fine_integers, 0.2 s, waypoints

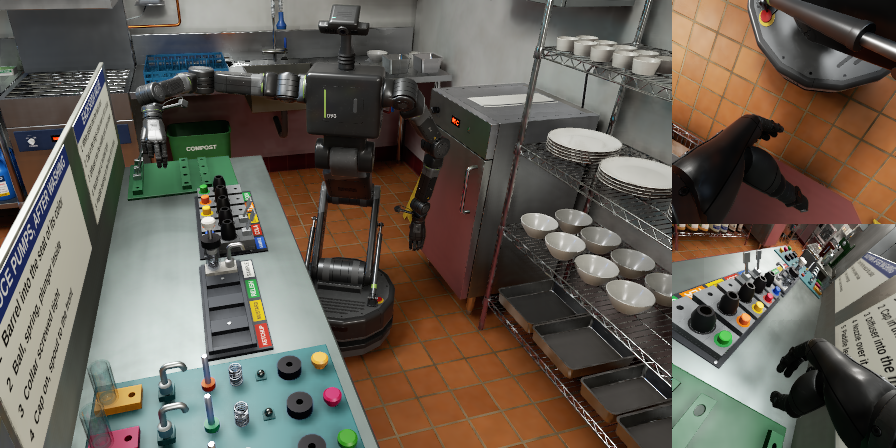R 481 -543 1043, 3 -5 -100, 89 46 0, 29, tips 15 25 124, 24 69 125, 7 69 125, -10 40 66, -22 39 59. L -223 320 429, -73 0 -68, -68 0 73, 96, tips 15 12 123, 21 -106 124, 4 -106 125, -13 -107 122, -28 -104 102. Base. Camera 1915 258 1705, -86 -13 -50, -16 99 2
48130,-54334,104253,16143,26390,-434,2884,1532,2477,12443,2355,6850,12528,666,6871,12486,-974,3976,6587,-2151,3909,5946,-22299,32034,42860,17369,-17396,-7564,9600,1505,1200,12308,2109,-10567,12423,399,-10621,12530,-1253,-10690,12154,-2813,-10439,10221,0,0,0

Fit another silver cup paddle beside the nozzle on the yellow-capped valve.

45536,-59341,104084,16130,26357,-469,2914,1545,2458,12445,2351,6834,12526,681,6868,12477,-977,3990,6515,-2135,3905,5955,-22292,32068,42836,17362,-17402,-7544,9600,1505,1200,12308,2109,-10564,12424,399,-10618,12530,-1253,-10690,12154,-2813,-10437,10222,8,6,-1
